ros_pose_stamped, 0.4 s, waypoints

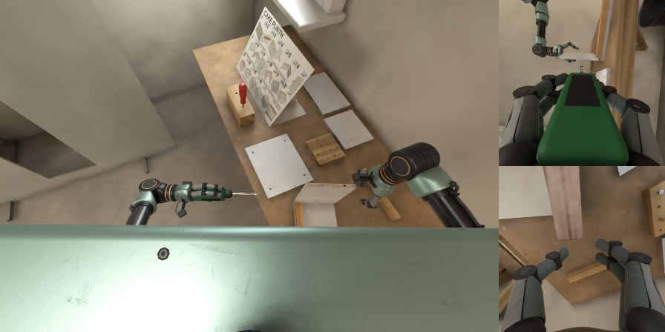R 326 -366 135, 1 0 -100, 100 -3 1, 39, tips 0 -29 145, 12 28 147, -12 28 146. L 325 105 100, -3 -100 0, 0 0 -100, 35, tips 0 26 145, 12 -26 146, -12 -26 146. Base. Camera 113 0 786, 42 0 -91, 1 -100 0
right_pose: {position: {x: 0.3255, y: -0.3658, z: 0.1349}, orientation: {x: 0.718, y: 0.696, z: 0.002, w: 0.004}}
right_gripper: {position: 0.0393}
right_thumb: {thumb_x: 0.0000, thumb_y: -0.0285, thumb_z: 0.1455}
right_index: {index_x: 0.0115, index_y: 0.0279, index_z: 0.1466}
right_middle: {middle_x: -0.0115, middle_y: 0.0279, middle_z: 0.1465}
left_pose: {position: {x: 0.3249, y: 0.1048, z: 0.0998}, orientation: {x: -0.012, y: -0.707, z: 0.707, w: 0.010}}
left_gripper: {position: 0.0349}
left_thumb: {thumb_x: 0.0000, thumb_y: 0.0258, thumb_z: 0.1447}
left_index: {index_x: 0.0115, index_y: -0.0264, index_z: 0.1462}
left_middle: {middle_x: -0.0115, middle_y: -0.0259, middle_z: 0.1460}
base: {forward: 0.0000, left: 0.0000, turn_left: 0.000}

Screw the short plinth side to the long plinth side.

right_pose: {position: {x: 0.3219, y: -0.3650, z: 0.1323}, orientation: {x: 0.721, y: 0.693, z: -0.001, w: 0.000}}
right_gripper: {position: 0.0394}
right_thumb: {thumb_x: 0.0000, thumb_y: -0.0288, thumb_z: 0.1455}
right_index: {index_x: 0.0115, index_y: 0.0284, index_z: 0.1462}
right_middle: {middle_x: -0.0115, middle_y: 0.0276, middle_z: 0.1465}
left_pose: {position: {x: 0.3249, y: 0.1035, z: 0.0983}, orientation: {x: -0.011, y: -0.709, z: 0.705, w: 0.011}}
left_gripper: {position: 0.0203}
left_thumb: {thumb_x: 0.0000, thumb_y: -0.0170, thumb_z: 0.1198}
left_index: {index_x: 0.0115, index_y: 0.0034, index_z: 0.1358}
left_middle: {middle_x: -0.0115, middle_y: 0.0120, middle_z: 0.1270}
